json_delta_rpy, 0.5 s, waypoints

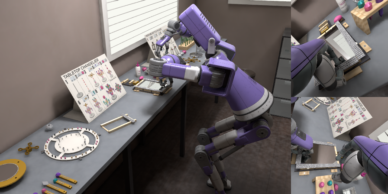R 471 -231 203, 0 0 -100, 71 70 0, 35, tips 15 22 125, 23 71 125, 6 72 126, -10 40 66. L 419 -92 21, -3 1 -100, -97 24 3, 6, tips 18 -31 107, 18 -61 108, 6 -43 68, -10 -40 60. Base. Camera 76 1629 827, 25 -86 -45, -97 -26 -3

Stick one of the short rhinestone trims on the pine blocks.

{"right": {"thumb": {"thumb_x": 0.1, "thumb_y": -0.6, "thumb_z": 0.0}, "index": {"index_x": -0.1, "index_y": -0.7, "index_z": 0.0}, "ring": {"ring_x": 0.0, "ring_y": 0.0, "ring_z": 0.1}}, "left": {"position": {"x": 2.5, "y": -0.1, "z": -0.7}, "rotation": {"roll": -0.1, "pitch": 0.0, "yaw": 2.0}, "grip": 0.00, "thumb": {"thumb_x": 0.5, "thumb_y": -3.0, "thumb_z": -1.5}, "index": {"index_x": 0.0, "index_y": 4.9, "index_z": -2.7}, "middle": {"middle_x": 0.0, "middle_y": -1.0, "middle_z": -3.5}, "ring": {"ring_x": 0.0, "ring_y": -1.0, "ring_z": -2.0}}, "base": {"forward": -0.1, "left": -0.2, "turn_left": 0.0}}
